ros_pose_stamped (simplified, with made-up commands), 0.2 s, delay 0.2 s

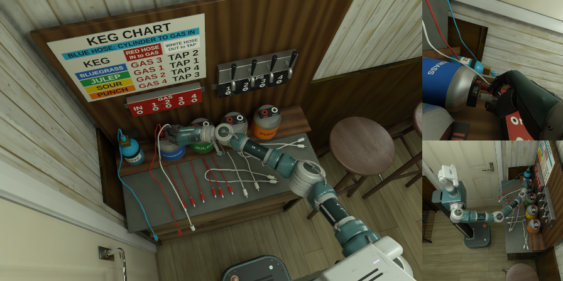R 733 224 1038, 82 44 -37, -40 90 20, 21, tips 15 28 124, 24 65 125, 6 64 125, -10 41 66, -21 39 59. Base. Camera 188 232 2057, 41 -12 -91, -29 -96 0
pose: {position: {x: 0.7330, y: 0.2236, z: 1.0383}, orientation: {x: -0.118, y: 0.821, z: 0.194, w: 0.525}}
gripper: {position: 0.0211}
thumb: {thumb_x: 0.0148, thumb_y: 0.0284, thumb_z: 0.1243}
index: {index_x: 0.0240, index_y: 0.0648, index_z: 0.1248}
middle: {middle_x: 0.0065, middle_y: 0.0642, middle_z: 0.1249}
ring: {ring_x: -0.0096, ring_y: 0.0407, ring_z: 0.0656}
little: {little_x: -0.0215, little_y: 0.0392, little_z: 0.0594}
base: {forward: 0.0000, left: 0.0000, turn_left: 0.000}

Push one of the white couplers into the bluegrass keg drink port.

pose: {position: {x: 0.7362, y: 0.2227, z: 1.0491}, orientation: {x: -0.117, y: 0.885, z: 0.214, w: 0.397}}
gripper: {position: 0.0213}
thumb: {thumb_x: 0.0141, thumb_y: 0.0279, thumb_z: 0.1243}
index: {index_x: 0.0240, index_y: 0.0649, index_z: 0.1248}
middle: {middle_x: 0.0065, middle_y: 0.0643, middle_z: 0.1249}
ring: {ring_x: -0.0096, ring_y: 0.0407, ring_z: 0.0657}
little: {little_x: -0.0217, little_y: 0.0393, little_z: 0.0590}
base: {forward: -0.0002, left: 0.0002, turn_left: 0.000}
